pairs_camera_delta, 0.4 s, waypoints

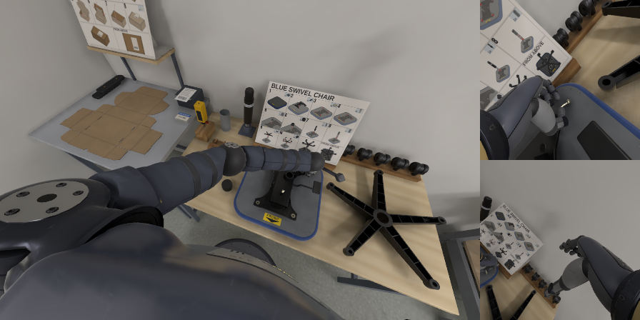R 525 -79 284, 1 23 97, 2 -97 23, 94, tips 15 -8 124, 21 101 125, 4 101 125, -13 102 122, -27 99 105. L 337 54 766, 0 55 84, -63 65 -42, 8, tips 18 -31 106, 18 -63 108, 6 -43 74, -10 -40 66, -22 -39 59. Base. Head 21 57. Camera 728, 0 -55 -84

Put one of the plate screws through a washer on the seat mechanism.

R: position x=+0 y=+0 z=+0 grip=+1 thumb thumb_x=+0 thumb_y=+0 thumb_z=+0 index index_x=+0 index_y=+0 index_z=+0 middle middle_x=+0 middle_y=+0 middle_z=+0 little little_x=+0 little_y=+2 little_z=-1 | L: position x=+0 y=+7 z=+11 grip=-1 thumb thumb_x=+0 thumb_y=+0 thumb_z=+0 index index_x=+0 index_y=+0 index_z=+0 middle middle_x=+0 middle_y=+0 middle_z=+0 ring ring_x=+0 ring_y=+0 ring_z=+0 little little_x=+0 little_y=+0 little_z=+0 | base forward=+0 left=+0 turn_left=+0.0 | head pan=-0.2 tilt=-0.1
